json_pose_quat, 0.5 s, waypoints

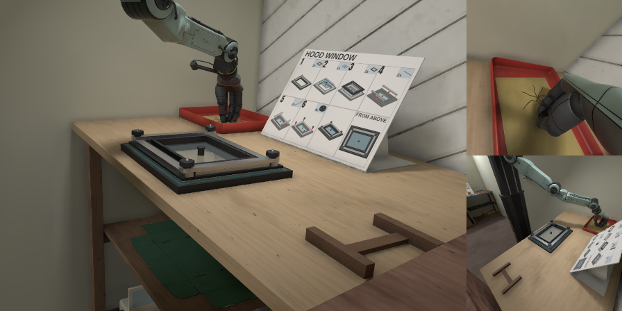R 723 411 26, 0 1 -100, 68 74 1, 8, tips 19 40 148, 27 67 150, 5 66 150, -16 61 146. Base. Camera 41 -880 283, 47 84 -26, 88 -48 5
{"arm": {"position": [0.723, 0.411, 0.026], "rotation": [0.001, -0.362, -0.932, -0.003], "gripper": 0.008, "thumb": [0.019, 0.040, 0.148], "index": [0.027, 0.067, 0.150], "middle": [0.005, 0.066, 0.150], "ring": [-0.016, 0.061, 0.146]}, "base": [0.000, 0.000, 0.000]}

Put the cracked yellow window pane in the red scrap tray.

{"arm": {"rotation": [0.000, -0.362, -0.932, -0.002], "gripper": 0.022, "thumb": [0.019, 0.031, 0.148], "index": [0.027, 0.077, 0.150], "middle": [0.005, 0.076, 0.149], "ring": [-0.016, 0.070, 0.146]}}
